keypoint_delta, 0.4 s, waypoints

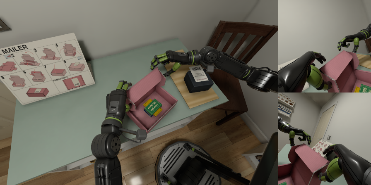R 93 460 373, -68 70 -21, -74 -65 19, 62, tips 11 9 124, 24 87 125, 7 86 125, -10 40 66, -21 39 59. L -40 462 247, 27 73 63, 14 61 -78, 70, tips 11 -5 124, 23 -90 126, 6 -89 126, -10 -40 66, -21 -39 60. Base. Camera 1471, 0 87 49, 100 0 0

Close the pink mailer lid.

R472493500534505499559564495t505519499i499490500m500490499r500500497l500500497 L502500520500497479492554451t504489500i500507500m500506499r500500496l500499498 B500500500
